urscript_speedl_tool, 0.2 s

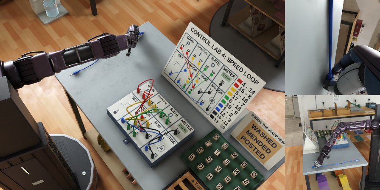R -7 1160 1125, 66 57 50, -62 3 79, 0, tips 13 32 104, 13 51 106, 5 37 57, -8 34 51, -18 33 46. Base. Camera 1170, 1 85 53, 100 -1 0

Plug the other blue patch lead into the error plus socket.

speedl(in_tool([0.000, 0.000, 0.000, 0.00, 0.00, 0.00]), a=5)
rq_move(255)
set_thumb([0.000, 0.000, 0.000])
set_index([0.000, 0.000, 0.000])
set_middle([0.000, 0.001, -0.005])
set_ring([0.000, 0.000, -0.007])
set_little([-0.001, 0.005, -0.006])
set_base([0.000, 0.000, 0.00])
